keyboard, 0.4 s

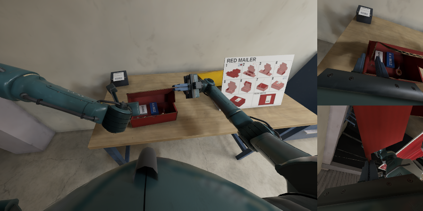R 75 282 381, -88 -24 -42, 12 73 -67, 2. L -142 350 335, -15 60 79, 98 -1 20, 30. Base. Head -5 46. Camera 496, 0 72 69, 100 0 0

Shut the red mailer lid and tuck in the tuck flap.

R> d1 f14 s9 i20 j4 x2 L> a56 r25 w10 k12 e13 j12 x24
